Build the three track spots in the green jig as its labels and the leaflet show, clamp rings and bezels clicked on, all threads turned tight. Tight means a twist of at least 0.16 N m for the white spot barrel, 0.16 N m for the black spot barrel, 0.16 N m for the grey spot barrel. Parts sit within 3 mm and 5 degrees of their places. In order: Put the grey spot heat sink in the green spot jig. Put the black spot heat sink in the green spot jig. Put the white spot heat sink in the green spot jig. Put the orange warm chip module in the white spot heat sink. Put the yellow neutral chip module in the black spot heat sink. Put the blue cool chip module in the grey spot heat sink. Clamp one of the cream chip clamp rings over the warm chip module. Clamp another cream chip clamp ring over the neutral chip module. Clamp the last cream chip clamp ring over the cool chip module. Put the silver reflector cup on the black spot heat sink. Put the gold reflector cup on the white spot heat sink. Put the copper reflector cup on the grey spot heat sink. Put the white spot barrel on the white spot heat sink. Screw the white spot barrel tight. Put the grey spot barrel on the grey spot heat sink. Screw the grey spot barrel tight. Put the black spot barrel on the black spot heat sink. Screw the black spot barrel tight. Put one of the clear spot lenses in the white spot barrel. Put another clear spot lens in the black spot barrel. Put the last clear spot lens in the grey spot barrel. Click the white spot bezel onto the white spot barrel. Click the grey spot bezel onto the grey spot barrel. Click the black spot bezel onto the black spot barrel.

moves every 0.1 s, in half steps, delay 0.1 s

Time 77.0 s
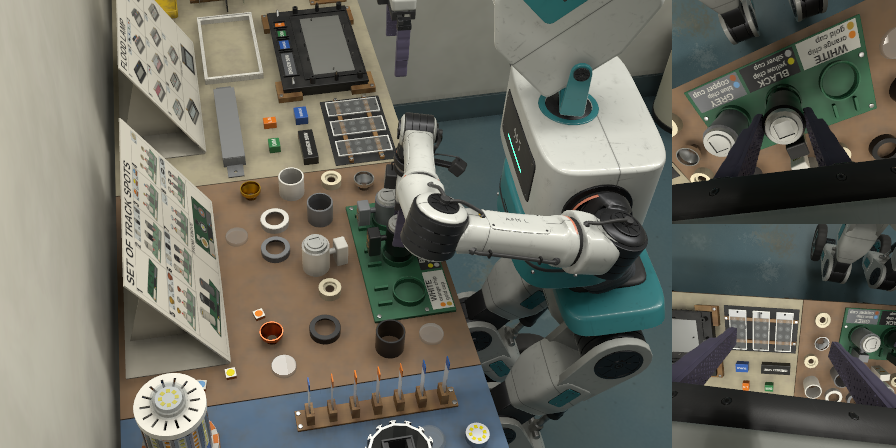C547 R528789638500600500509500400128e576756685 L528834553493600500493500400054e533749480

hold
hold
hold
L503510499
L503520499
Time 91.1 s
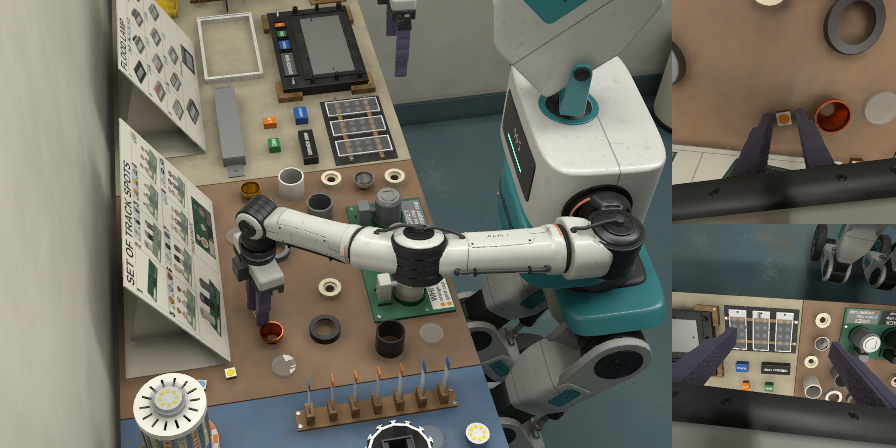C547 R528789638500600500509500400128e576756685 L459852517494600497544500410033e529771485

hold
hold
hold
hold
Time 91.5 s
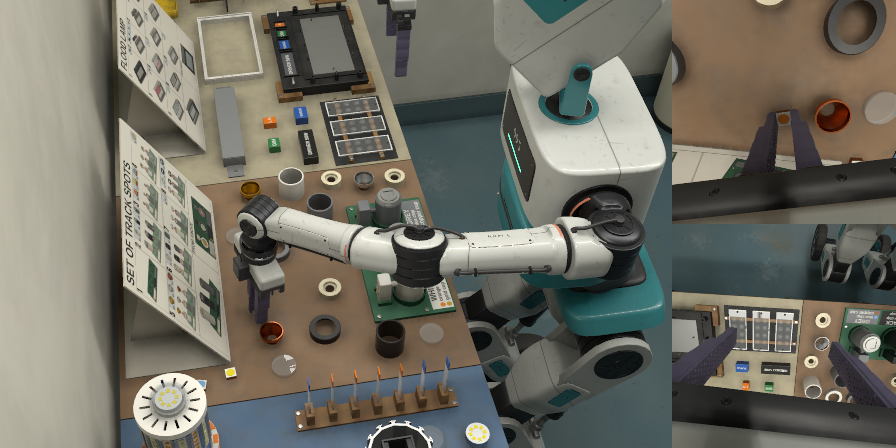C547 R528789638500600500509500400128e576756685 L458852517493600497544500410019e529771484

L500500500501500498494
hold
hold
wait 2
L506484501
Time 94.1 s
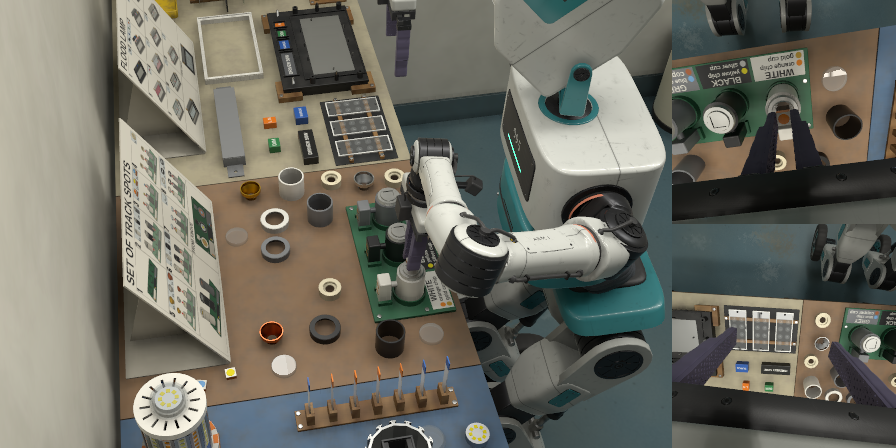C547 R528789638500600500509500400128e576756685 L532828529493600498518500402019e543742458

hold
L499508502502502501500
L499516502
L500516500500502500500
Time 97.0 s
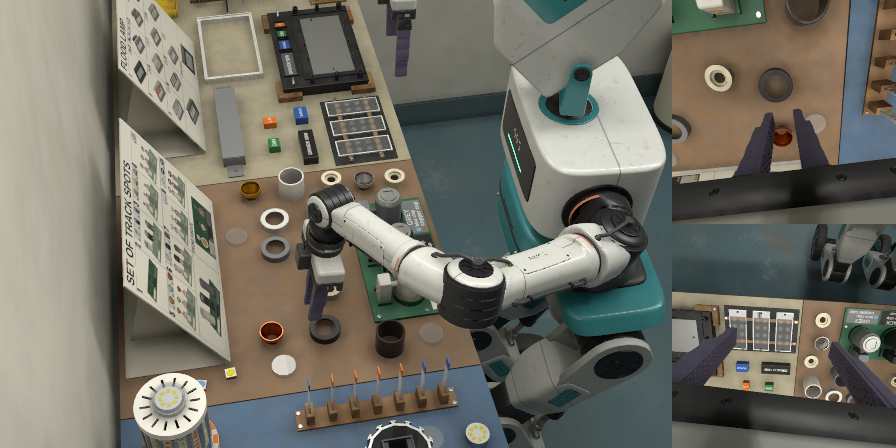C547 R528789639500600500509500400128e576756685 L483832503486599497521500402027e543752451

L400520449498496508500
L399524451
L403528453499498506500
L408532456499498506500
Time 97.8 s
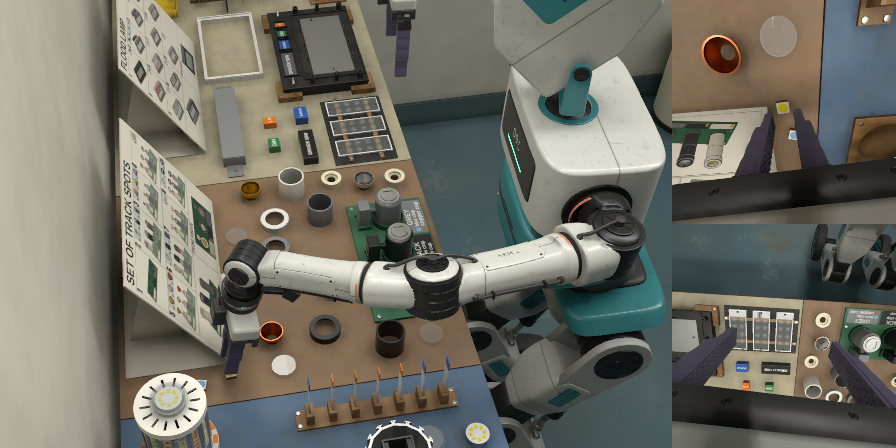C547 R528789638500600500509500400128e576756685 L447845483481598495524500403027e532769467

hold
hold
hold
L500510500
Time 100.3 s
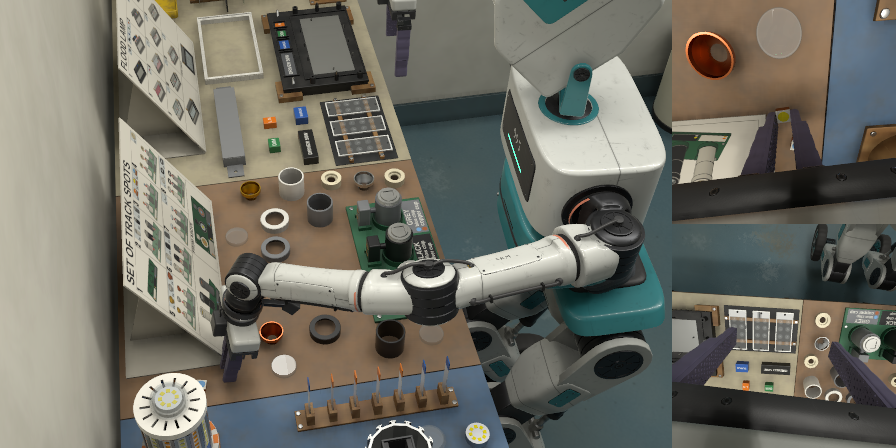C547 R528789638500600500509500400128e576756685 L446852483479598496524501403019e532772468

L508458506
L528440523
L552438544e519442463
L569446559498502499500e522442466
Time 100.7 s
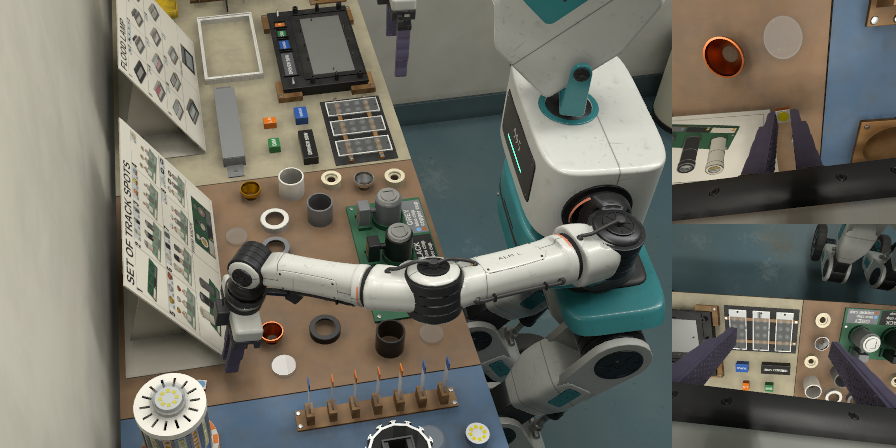C547 R528789638500600500509500400128e576756685 L449844486479598495524501403019e533767464

L580460568e520450474
L583472571501502498500
L585478572502502496500
L586482573502502496500
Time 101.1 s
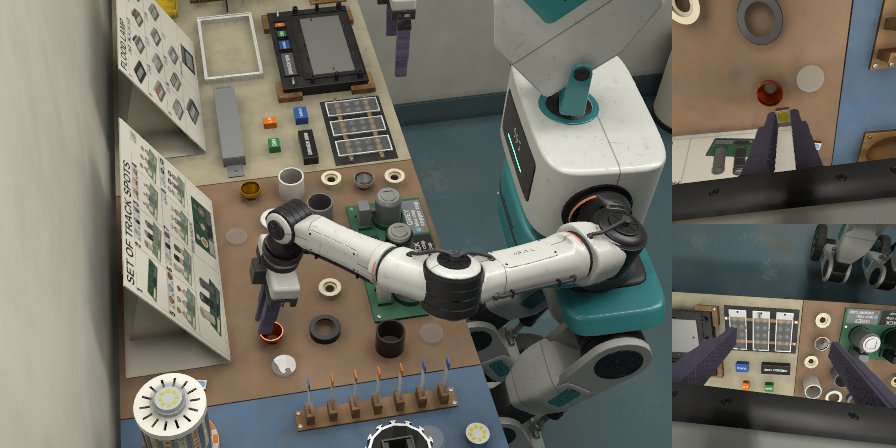C547 R528789638500600500509500400128e576756685 L465834500478597495523500403019e538756458

L585482575501504498500
L585482575
L585482575501502498500e501470521
L584484574501502498500e499468529
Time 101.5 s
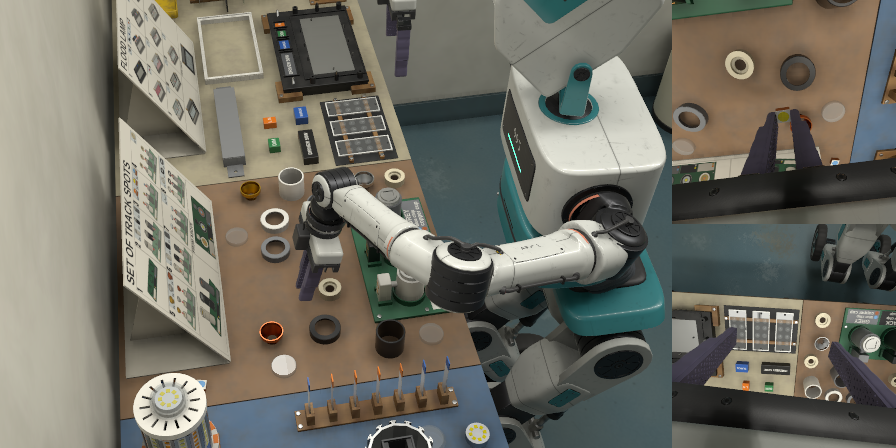C547 R528789638500600500509500400128e576756685 L483830515478597496521500402019e540750458

L584484574499504497500
L585482575
L585482575501502498500
L585484572501502498500
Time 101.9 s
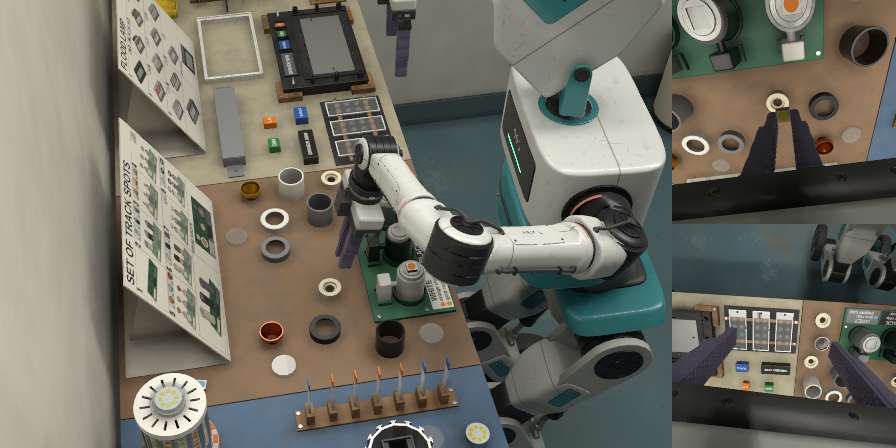C547 R528789638500600500509500400128e576756685 L502826532479598495519500402019e539743465

L585486572501502498500
L582492573501502498500e495476563
L576500568
L550516543
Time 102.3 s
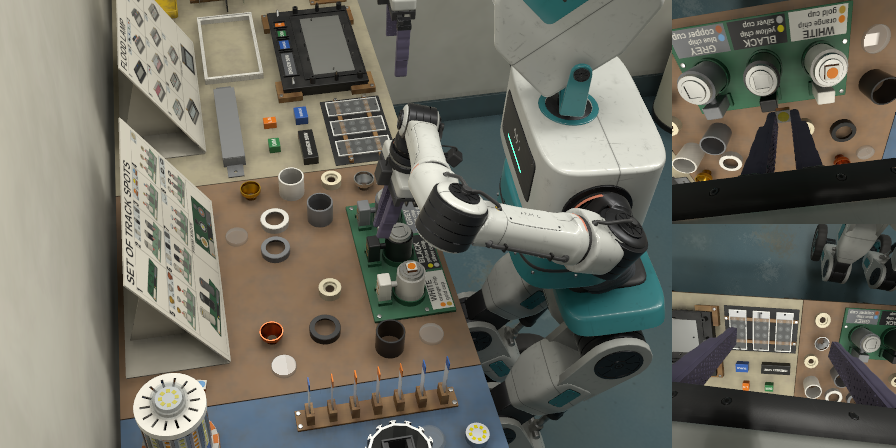C547 R528789638500600500509500400128e576756685 L522823549479598496518500402019e538737481

L521528520
L506522505
hold
hold
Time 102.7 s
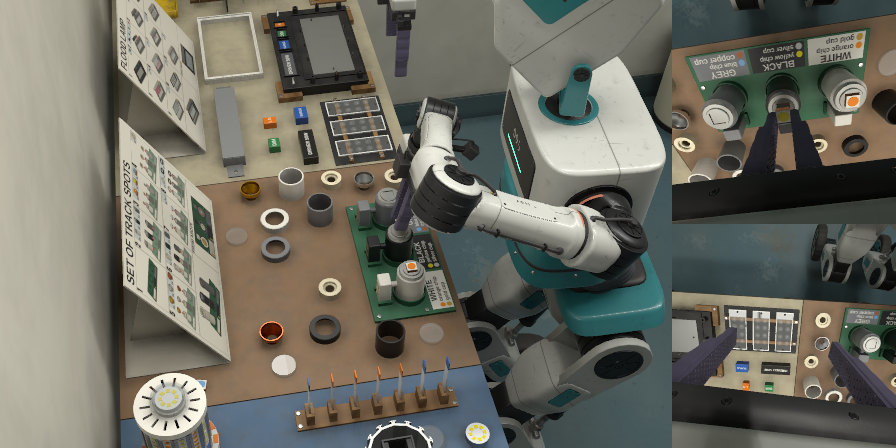C547 R528789638500600500509500400128e576756685 L527827553479598496518500402019e536739485

hold
L498510499500502500500
L496518500
L497518501
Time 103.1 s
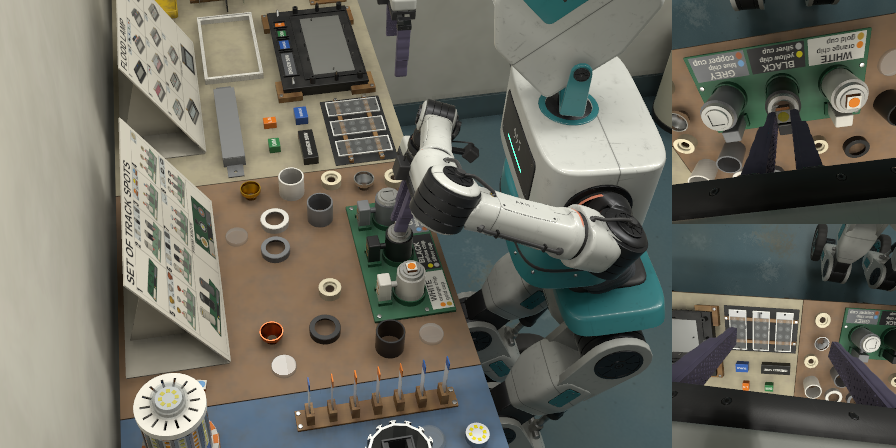C547 R528789638500600500509500400128e576756685 L527829553479598496517500401019e536739484

L498512499
L500508500
L500506500
hold
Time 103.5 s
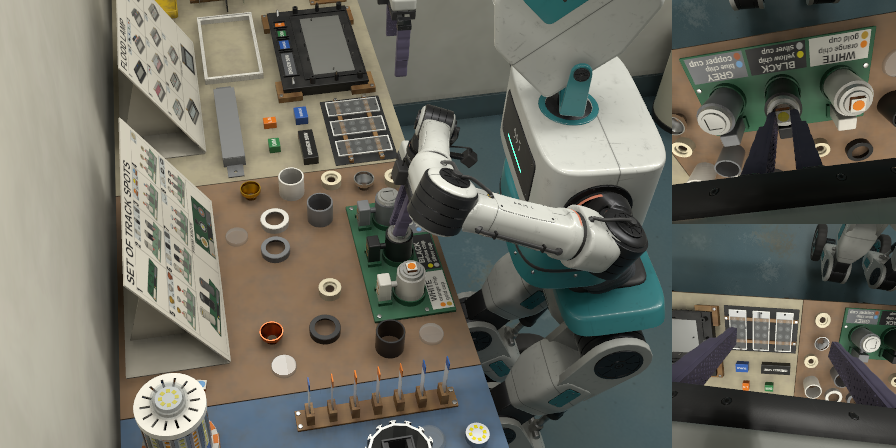C547 R528789638500600500509500400128e576756685 L526831553479598496517500401019e535741485

hold
L500500500
hold
hold
hold
L500500500500500500511
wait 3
L498494499500498500504
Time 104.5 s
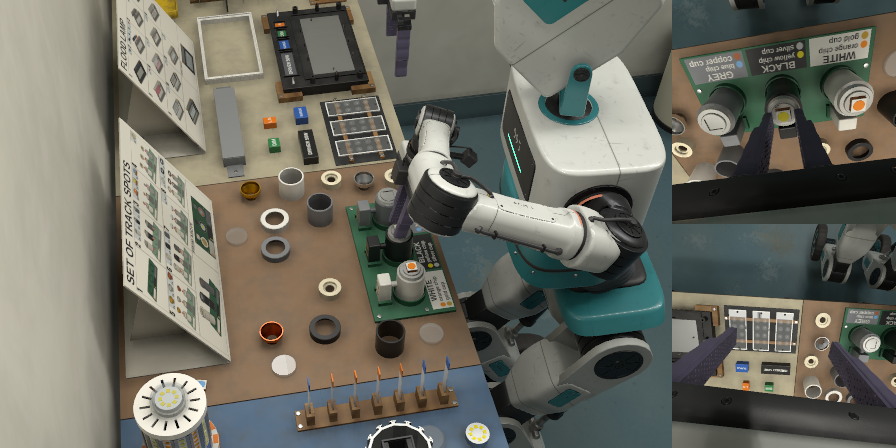C547 R528789638500600500509500400128e576756685 L526831553479598496517500401030e535741485

L496480496500496500500
L482468482501490498500
L457464460503476495500
L437466443503462490500
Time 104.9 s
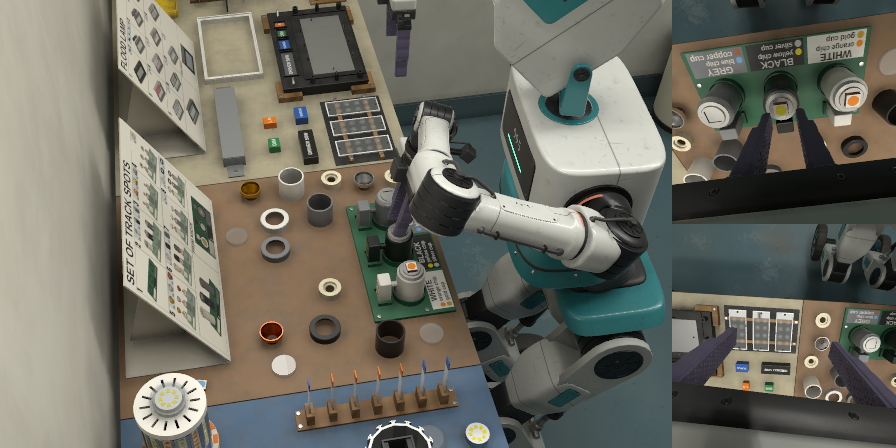C547 R528789639500600500509500400128e576756685 L525827552480598496520500402034e536739483

L429470437504450488500
L428474434505440489500
L426476433508434488500
L425478435510430489500e508506466
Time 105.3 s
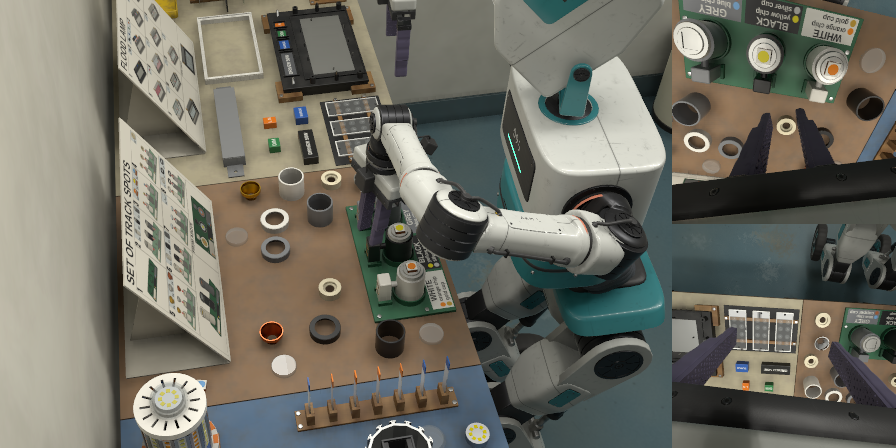C547 R528789638500600500509500400128e576756685 L510821539490599494554500416034e538740472

L424480437512426490500e507506472
L423478439513422491500e506510474
L425480440514420494500e504514475
L424478441517422497500e506508476
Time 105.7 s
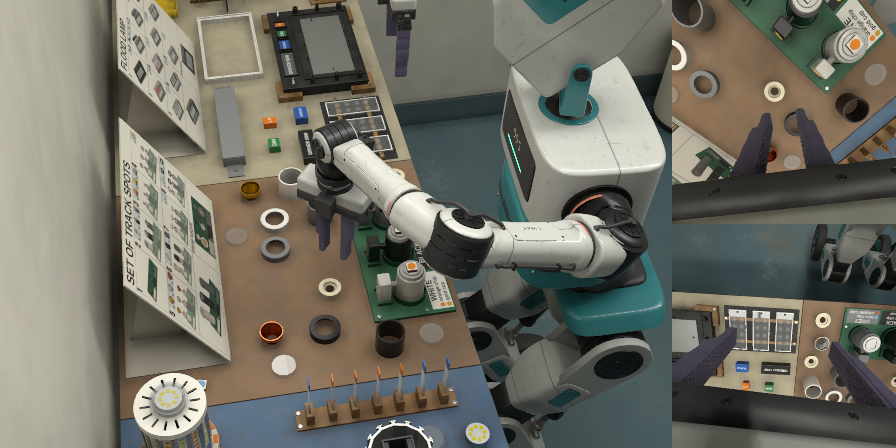C547 R528789639500600500509500400128e576756685 L494816525500600501590500457034e539743465

L425478444518422500500
L423480443517420502500
L422480442516422504500
L420478441517422506500
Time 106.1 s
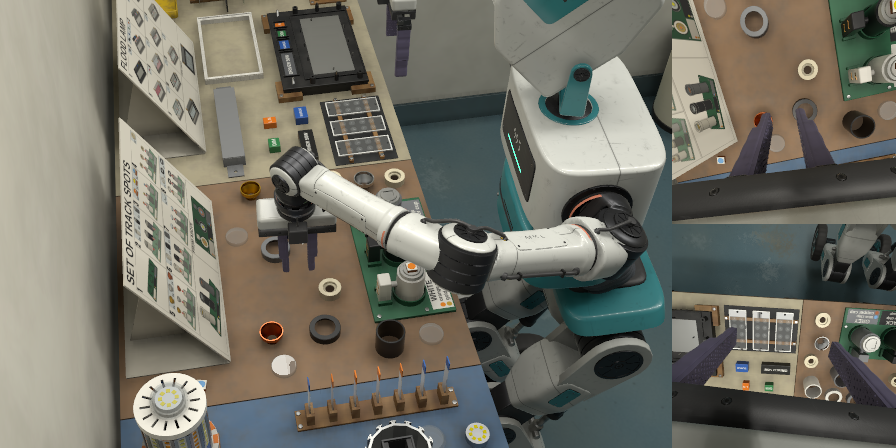C547 R528789638500600500509500400128e576756685 L477811512498599514599500516034e541745460

L416478440515422510500
L414478436512422511500
L413482433511422514500
L414494431508428515500
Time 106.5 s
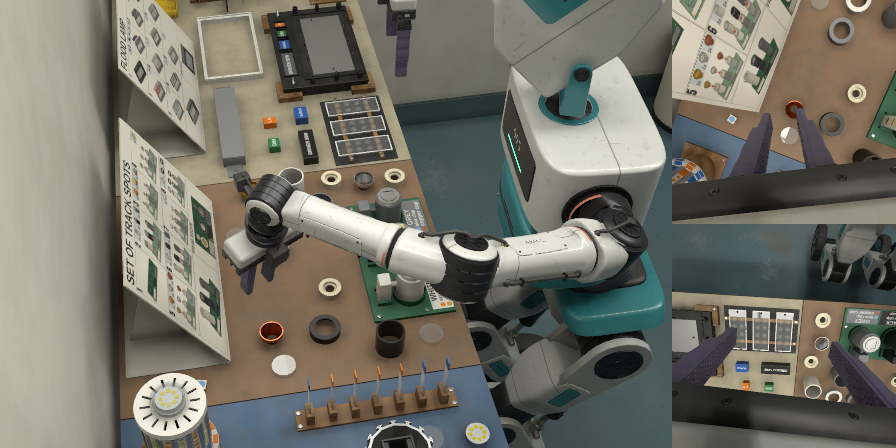C547 R528789638500600500509500400128e576756685 L457806497480596519567499574034e541746458

L415516432506434514500
L424542441504444513500
L439570451504458511500e485530512
L455588464500468509500e485538508
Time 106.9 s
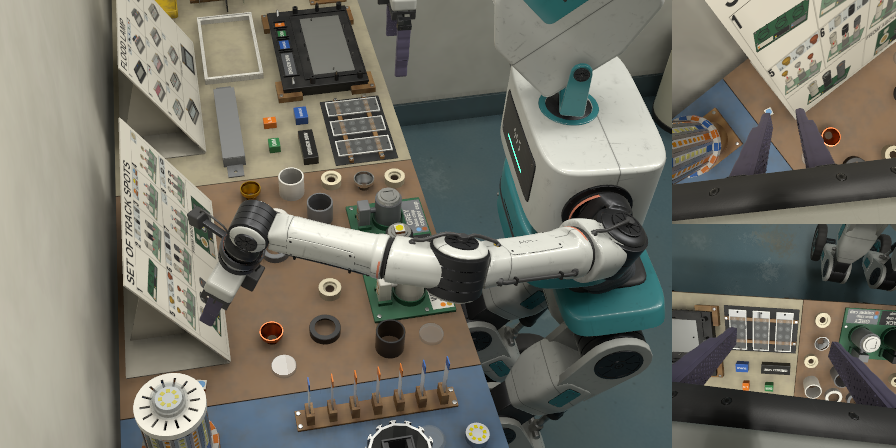C547 R528789638500600500509500400128e576756685 L440811483464593511527499596034e538752461

L470598476499476506500e489544504
L480602487499482506500
L488602492500486504500
L495590497500488504500
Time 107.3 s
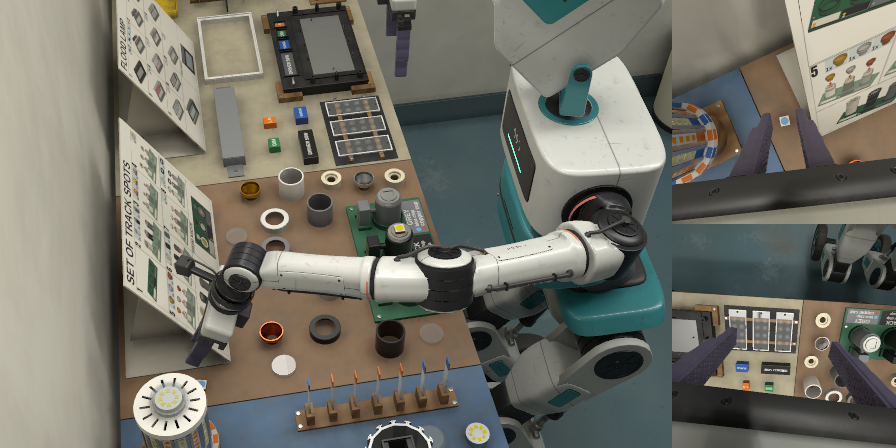C547 R528789638500600500509500400128e576756685 L434833478459591504509500600034e535762462

L497570496
L499544502
L500520500
hold
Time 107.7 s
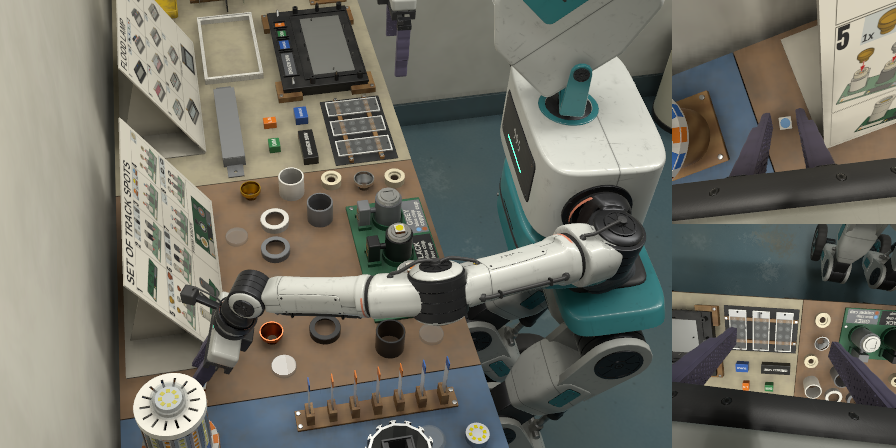C547 R528789638500600500509500400128e576756685 L434846477458591502505500600034e534767463

L500500500500498500500
hold
L499498502500500500500
L500498500
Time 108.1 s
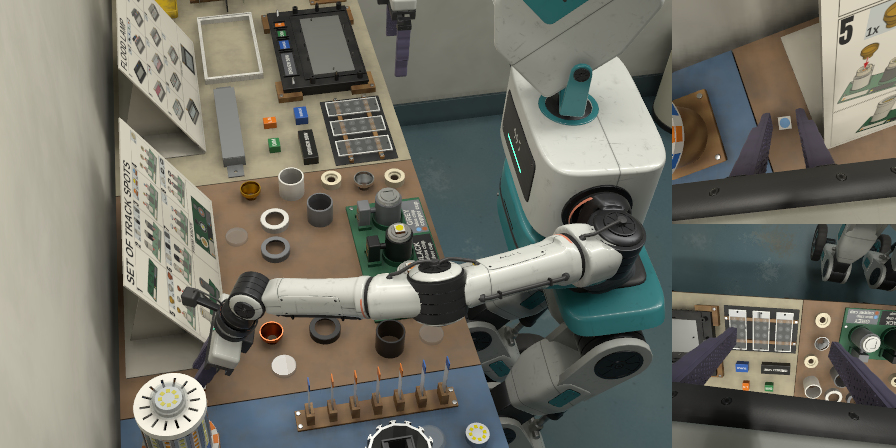C547 R528789638500600500509500400128e576756685 L434846477458591502504500600034e534767463

L500500500
L500508500
L502518501
L502522501
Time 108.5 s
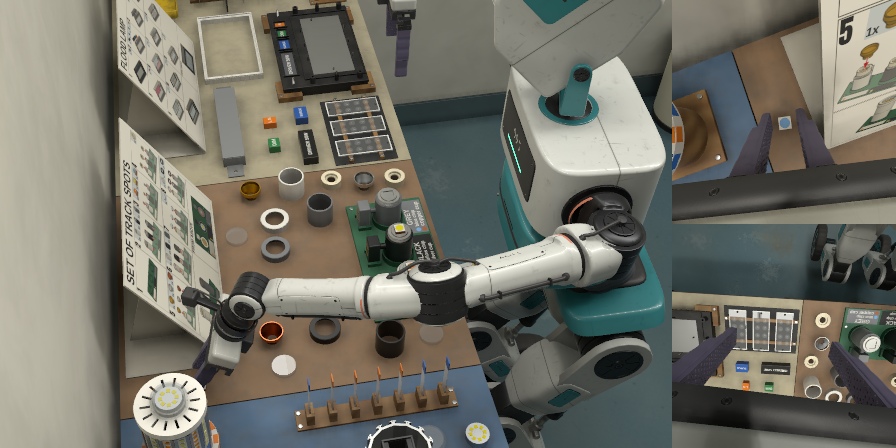C547 R528789638500600500509500400128e576756685 L434846477458591502505500600034e534767463

L501522498
L501516498
L500508500
hold
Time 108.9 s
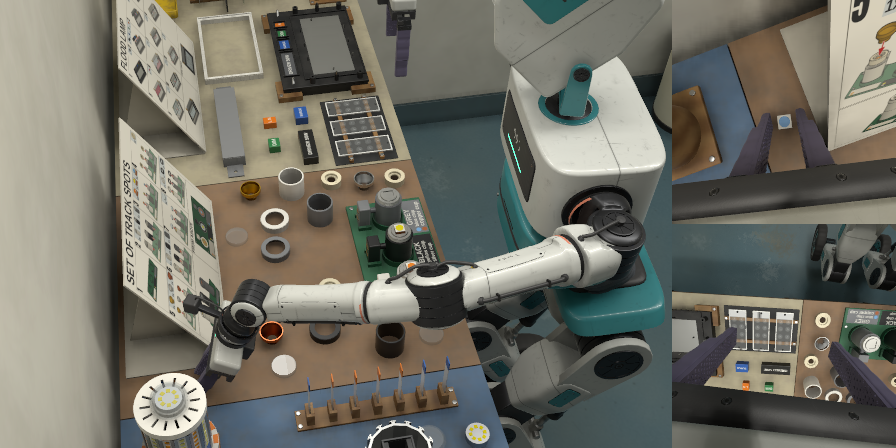C547 R528789638500600500509500400128e576756685 L434851477458591502505500600034e534769463

hold
L499500502500500500480
hold
hold
hold
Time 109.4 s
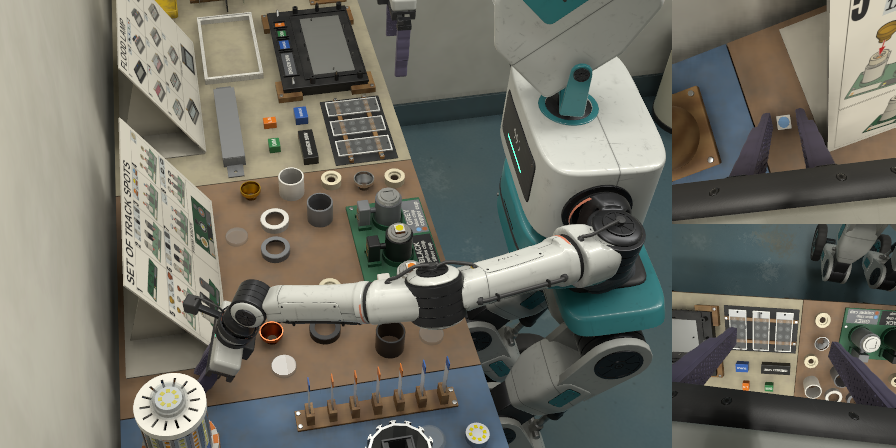C547 R528789638500600500509500400128e576756685 L434851477458591502505500600034e534770463

hold
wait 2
L501500498500500500494
hold
L500500500
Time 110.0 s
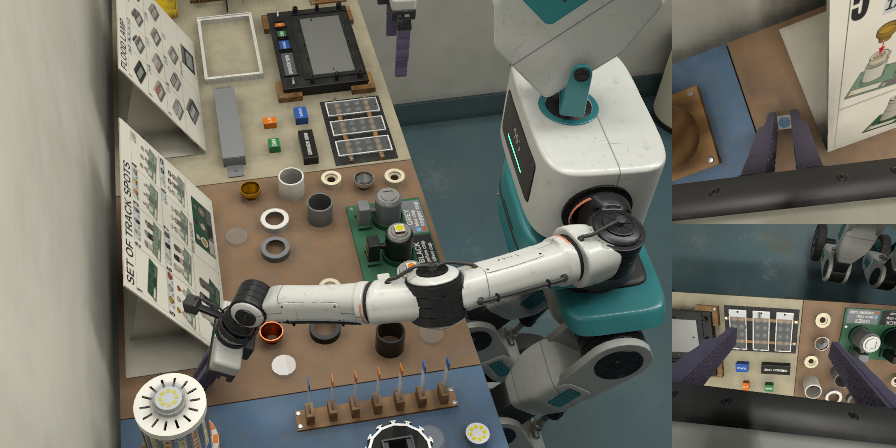C547 R528789638500600500509500400128e576756685 L434851477458590502505500600019e534770463

hold
hold
hold
L500478500500502500500
L502450501
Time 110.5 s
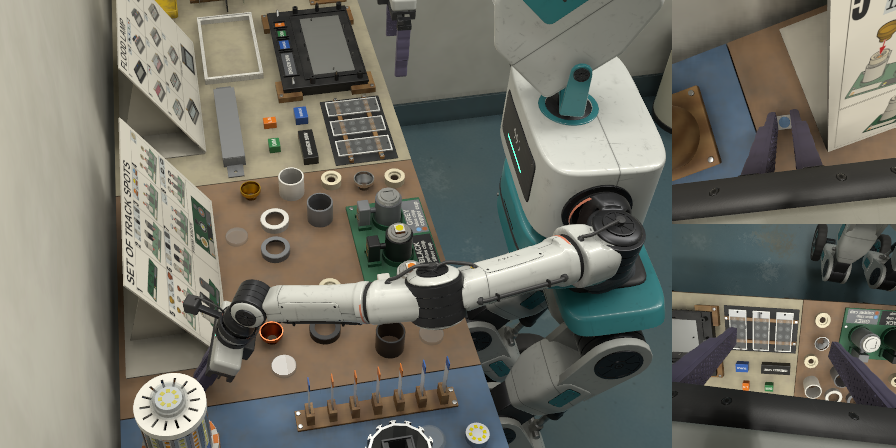C547 R528789638500600500509500400128e576756685 L434851477458591502505500600019e534770463

L503422504500504500500
L507406508500506500500
L512396513501506498500
L520396519501508498500
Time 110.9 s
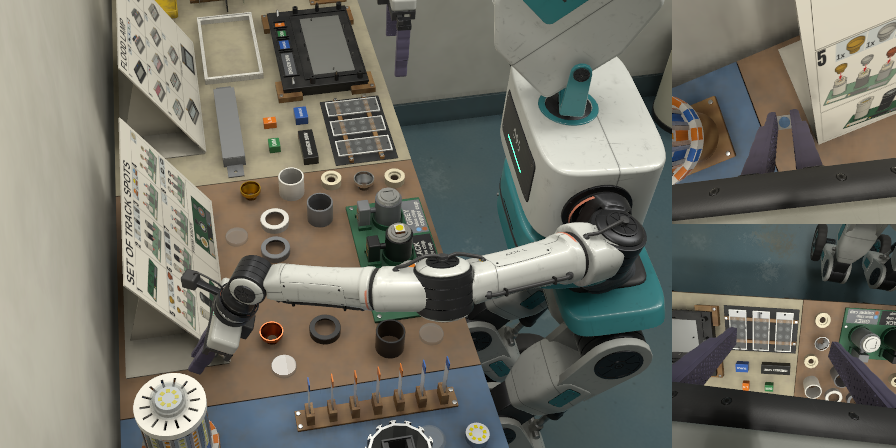C547 R528789638500600500509500400128e576756685 L435833479457590503508500600019e536761461

L531402531500512500500e521438486
L540412545500516500500e528438485
L552432560501520498500
L565456571501526498500
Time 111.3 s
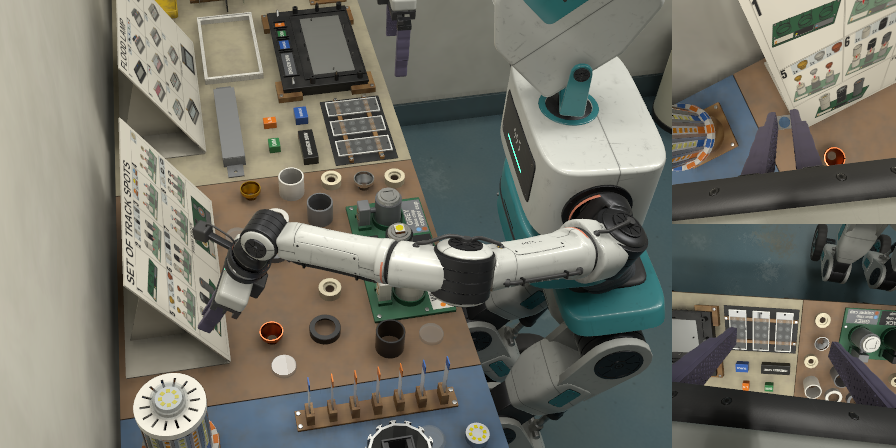C547 R528789638500600500509500400128e576756685 L442813487457590508518500598019e541748458

L572482579500530500500
L576500585501532498500
L577510586501536498500
L576512585501538498500
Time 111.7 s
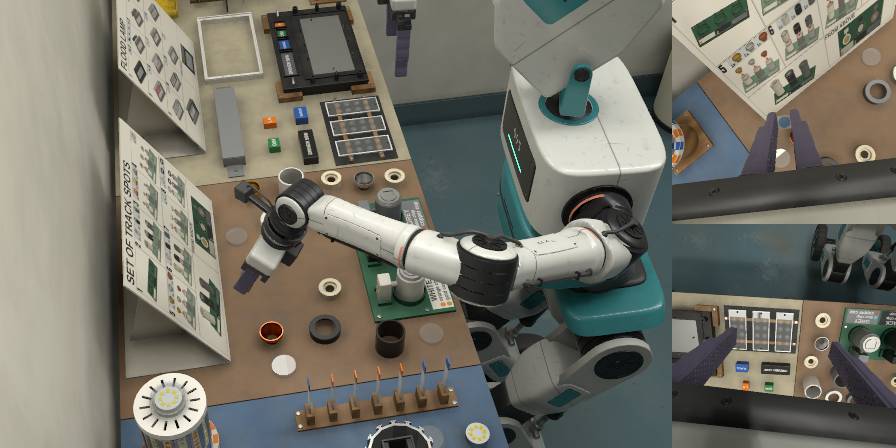C547 R528789638500600500509500400128e576756685 L460809506461590518543501590019e548741452

L576514584501538498500
L576514585501538498500e502494501
L576514584501538498500
L576512584501538498500
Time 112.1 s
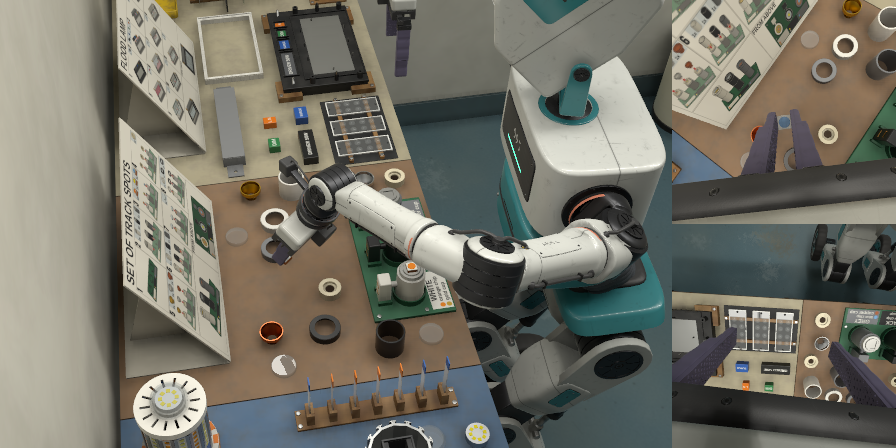C547 R528789638500600500509500400128e576756685 L474812522467590527564501577019e548740451

L576512584500538500500
L576514584500538500500
L577514582501538498500
L579514583501536498500e483498529
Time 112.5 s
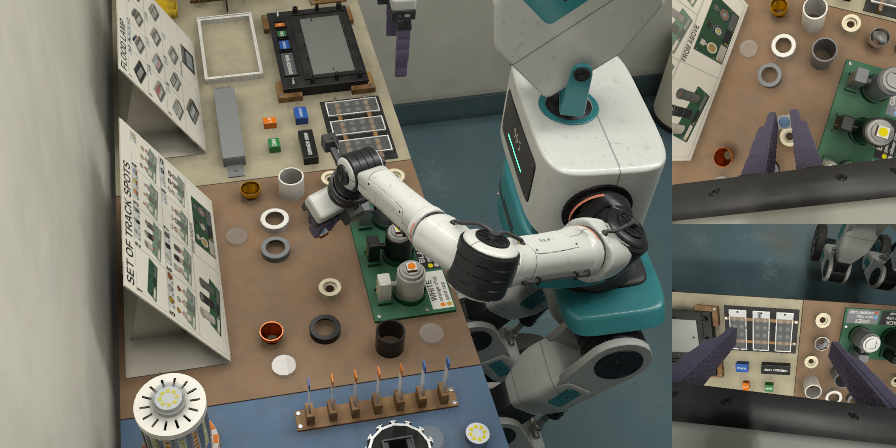C547 R528789638500600500509500400128e576756685 L491815541476591535583501556019e547740454

L577512582501534498500e484494537
L577512582500532500500
L577514582500530500500
L576516581501526498500
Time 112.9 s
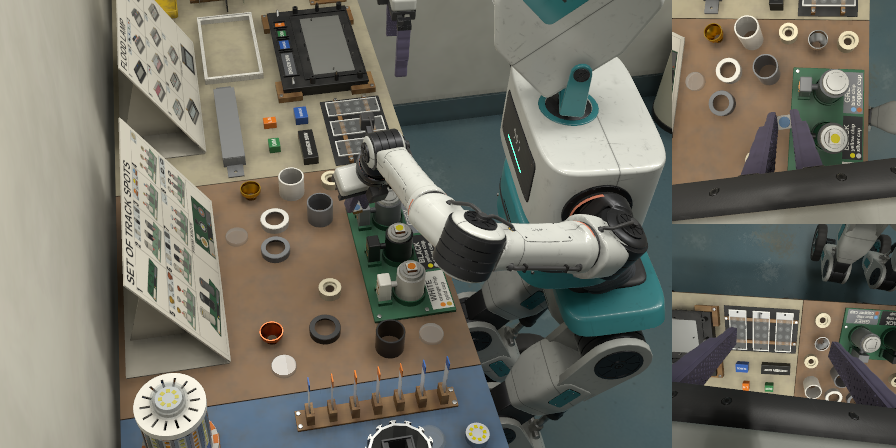C547 R528789638500600500509500400128e576756685 L508818558485591539594501533019e543739462

L573522577503522499500
L568528570502518501500
L544534545500512500500
L520534519
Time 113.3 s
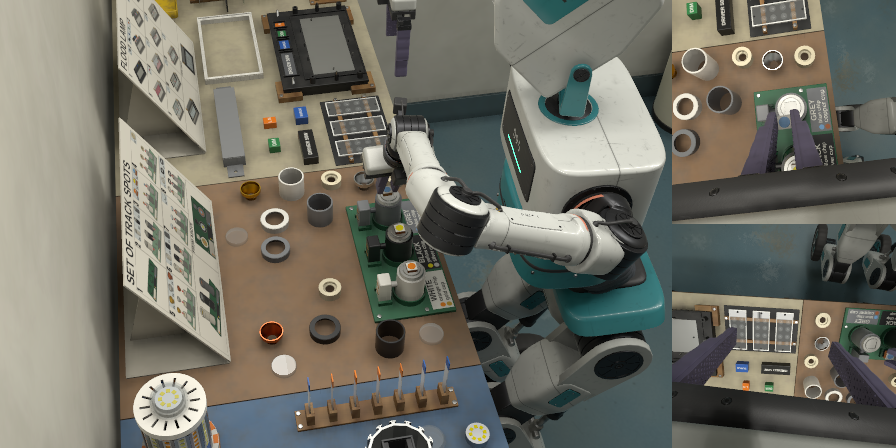C547 R528789638500600500509500400128e576756685 L523823574492591541598501518019e538739474

L503522504
L500508500
hold
hold
hold
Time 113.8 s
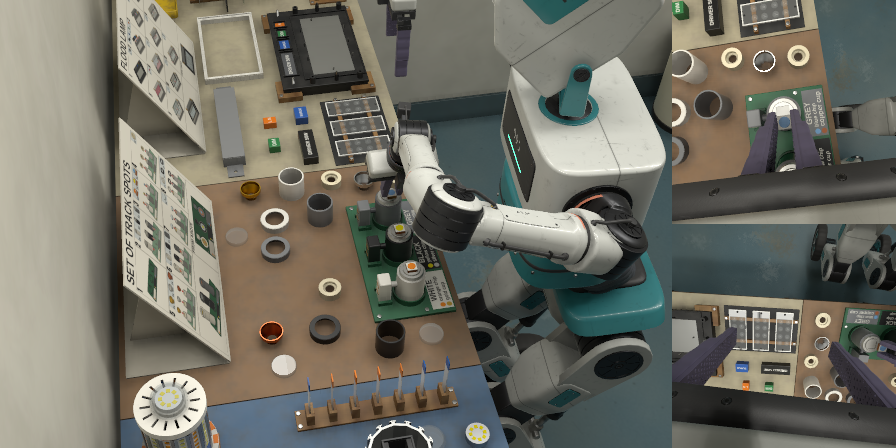C547 R528789638500600500509500400128e576756685 L524827576492591541598500517019e537741477

hold
L497500510
L495502518
L495504518
L496506512
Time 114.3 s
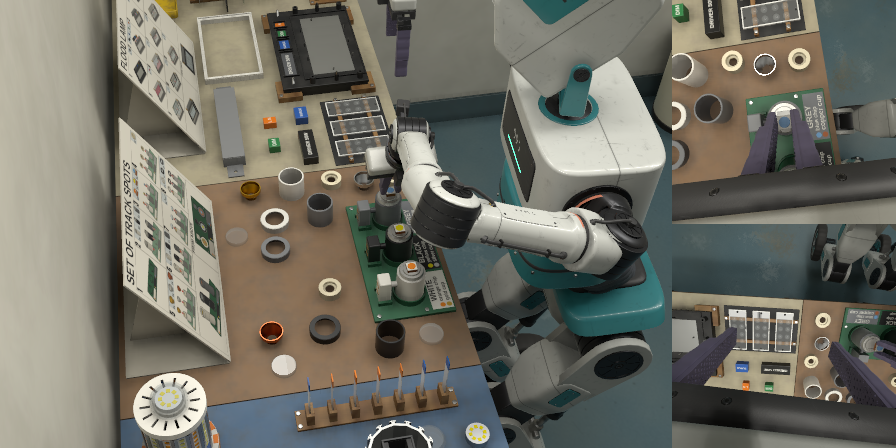C547 R528789639500600500509500400128e576756685 L523827578493591541598500517019e536741480

L499510506502500501500
L499514502
L500512500
L500508500
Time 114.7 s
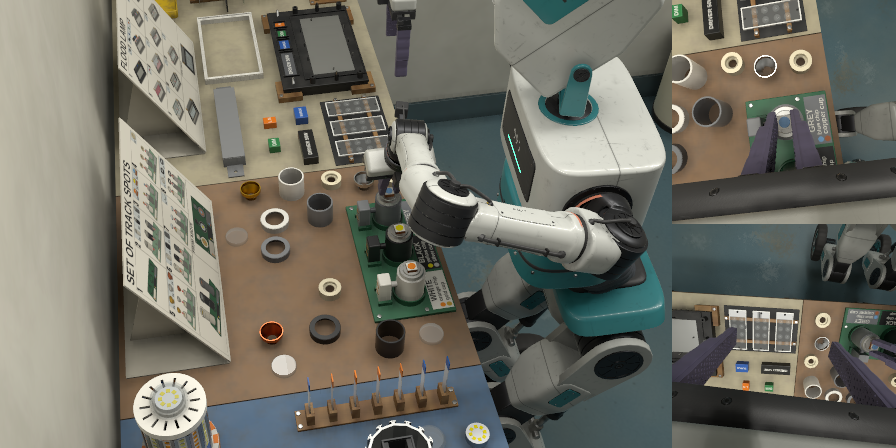C547 R528789638500600500509500400128e576756685 L523830579492590542598500517019e535742481

L500506500
L500506500
hold
hold
L500502500500500500511
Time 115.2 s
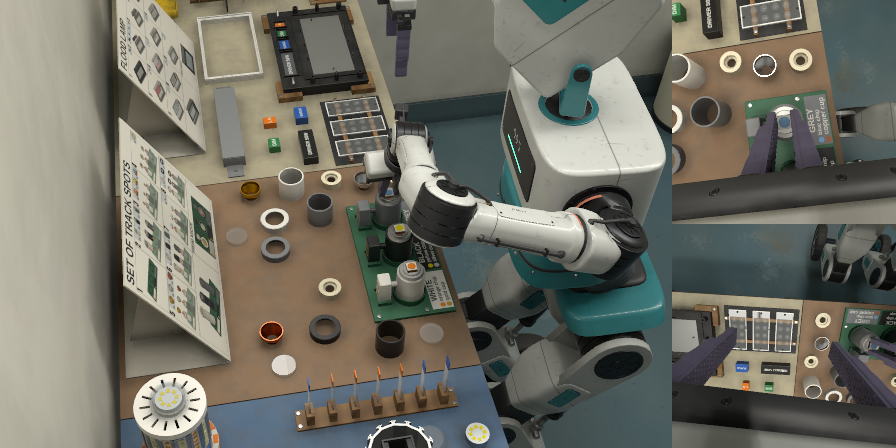C547 R528789638500600500509500400128e576756685 L523831579492590542598501517019e535743481

Le501496503
hold
hold
hold
hold
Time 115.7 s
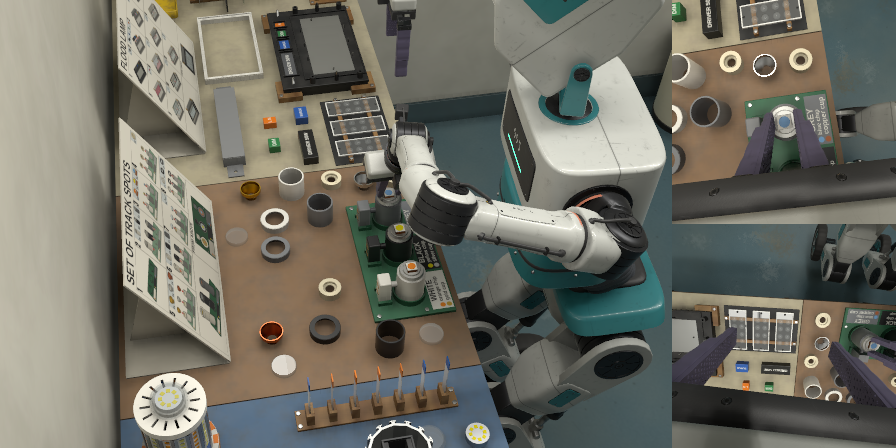C547 R528789638500600500509500400128e576756685 L523831579492590542598501517030e535742481

L500492500498502499529
L499474497
L487466478496516500500
L468474448489540499500
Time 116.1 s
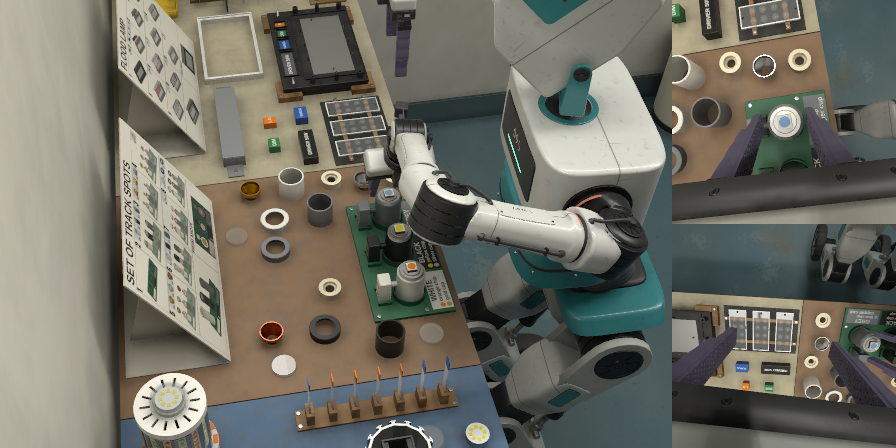C547 R528789639500600500509500400128e576756685 L523827578493591541599501515059e536742479

L457492426485558499500
L457506422481570502500
L459514426479576505500
L459518430479578510500
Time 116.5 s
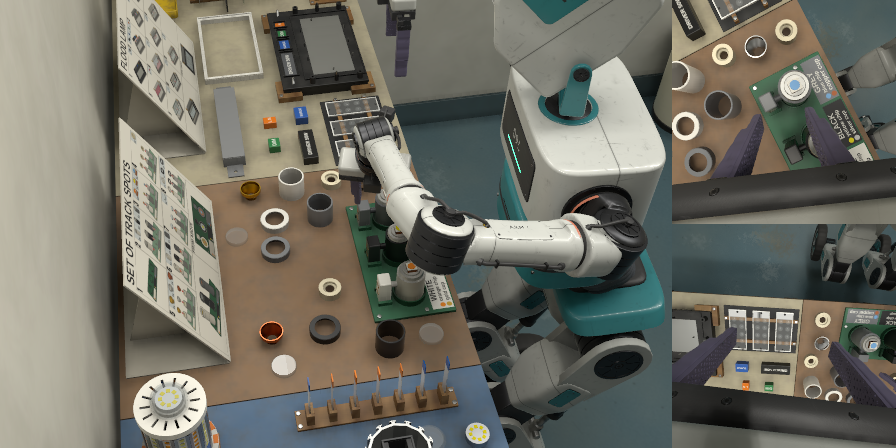C547 R528789638500600500509500400128e576756685 L515826565507595532597500478059e534750473

L457520431480578512500e494510517
L455522430481578515500
L453524429484576519500
L449530427486576518500
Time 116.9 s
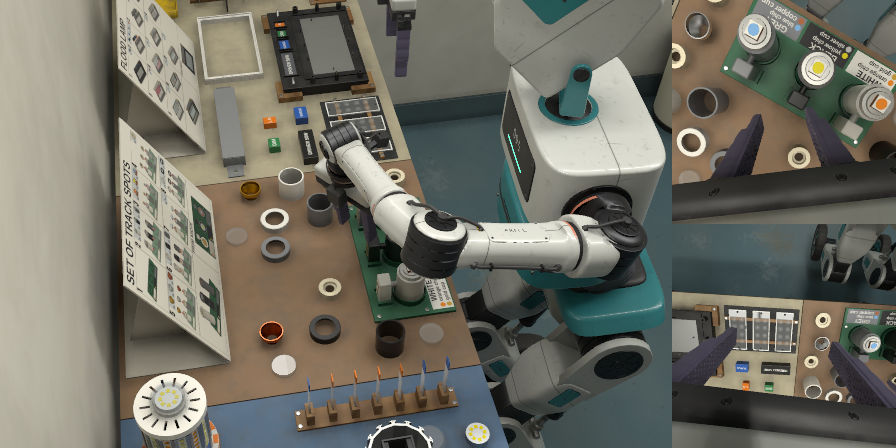C547 R528789639500600500509500400128e576756685 L505830548511599510563501423059e532754475

L447540428489568517500
L450552434494556517500
L466554451496538512500
L483546476497518505500
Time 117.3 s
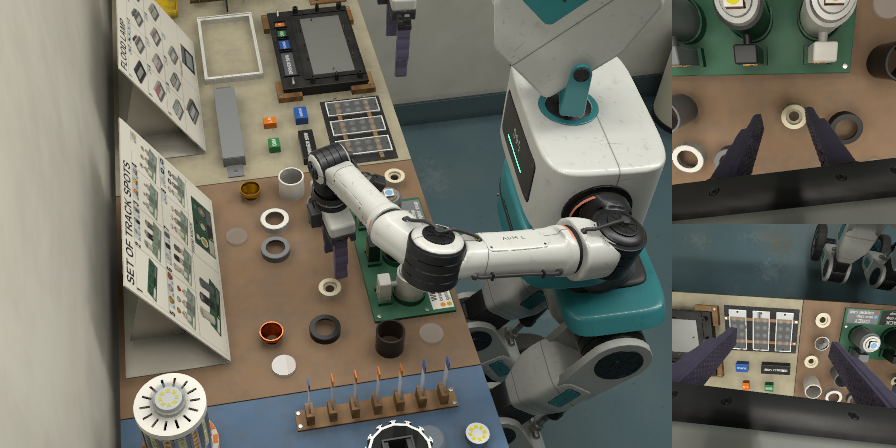C547 R528789638500600500509500400128e576756685 L495838534502600501525500403059e533758471

L496532496
hold
L500502500
hold
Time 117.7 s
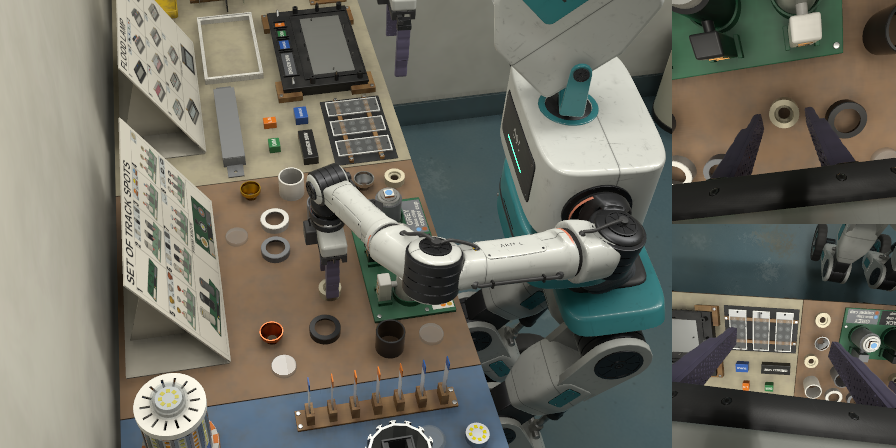C547 R528789638500600500509500400128e576756685 L493845531500600500517500401059e532762470

hold
L500514500
L500526500
L500530500
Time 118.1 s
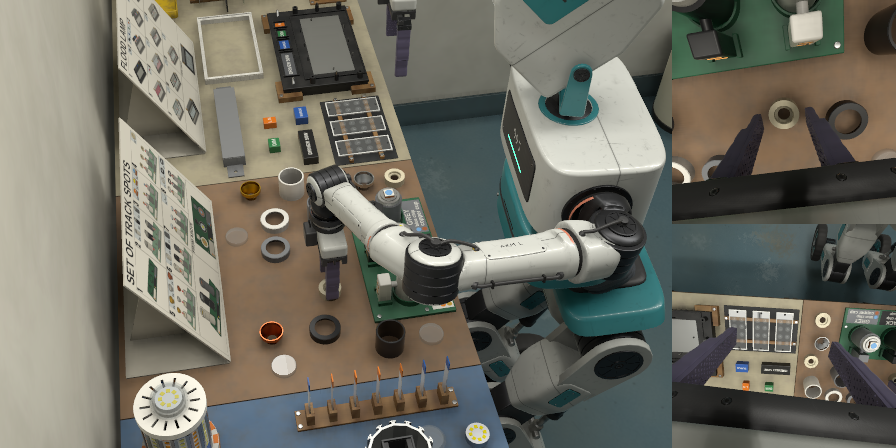C547 R528789638500600500509500400128e576756685 L493847531500600500517500402059e532762470

L500526500502500501500e499504502
L502518501e499500502
L500508500e500502500
L500504500e499502502
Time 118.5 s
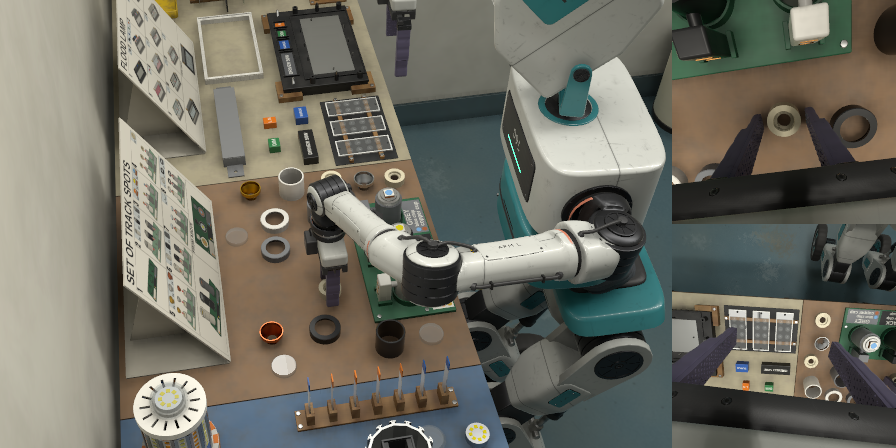C547 R528789638500600500509500400128e576756685 L493852531500600500517500402059e532764470

Le500502500
hold
L500500500500500500476
hold
hold
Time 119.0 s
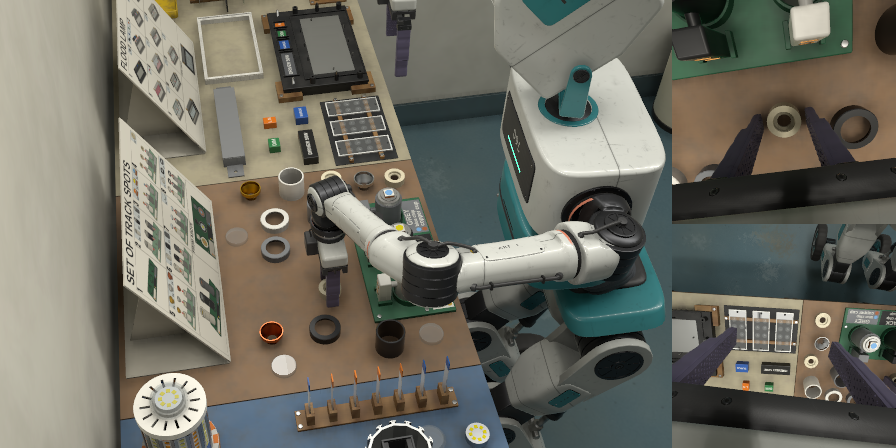C547 R528789638500600500509500400128e576756685 L493852531500600500517500402059e532764470

hold
hold
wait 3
L502480501
L507456499
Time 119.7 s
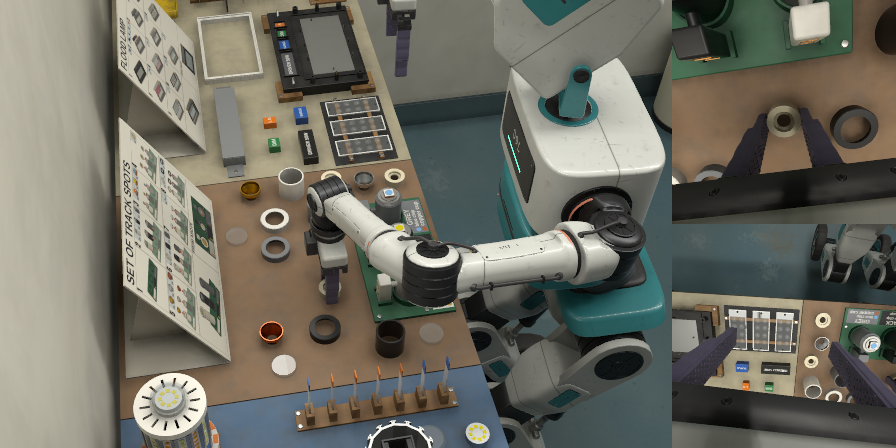C547 R528789638500600500509500400128e576756685 L493852531500600500517500402044e532764470

L526434497
L549424496
L570426495
L584434493
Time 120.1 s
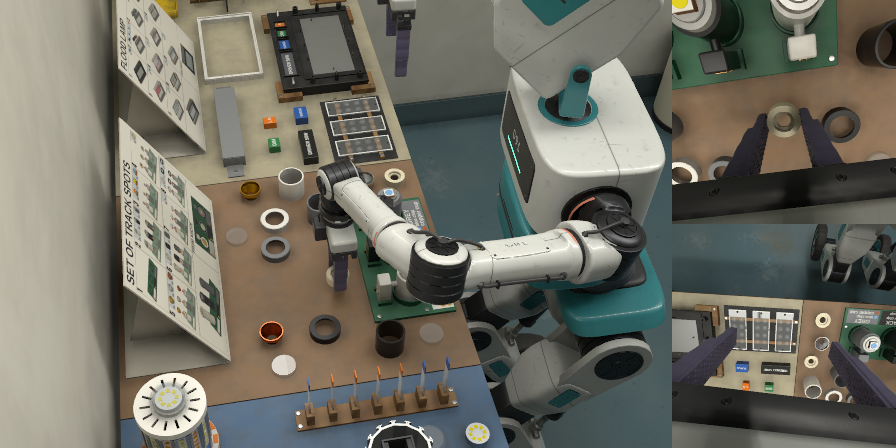C547 R528789638500600500509500400128e576756685 L499840531499600501517501402044e534757466

L593444493
L598452493
L600460493e526460475
L593472493e521468481
